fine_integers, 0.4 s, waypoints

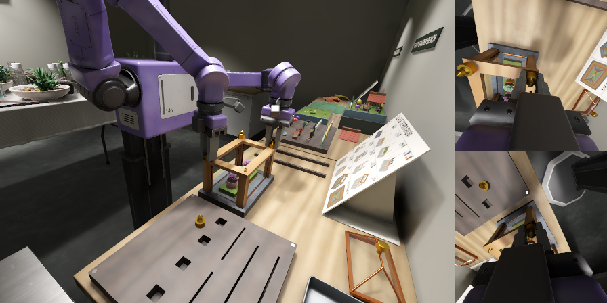R 371 -137 127, 0 0 -100, -95 32 0, 22. L 487 66 128, 0 0 -100, 100 2 0, 22. Base. Camera 689 -560 392, -47 77 -43, 84 54 7
37104,-13693,12735,-18261,25523,57,2237,48737,6631,12840,-21954,-22469,-8,2237,0,0,0

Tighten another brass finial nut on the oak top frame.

37122,-13695,12625,-16196,26881,44,40,48741,6628,12829,-23674,-20651,-10,32,-1,1,-1
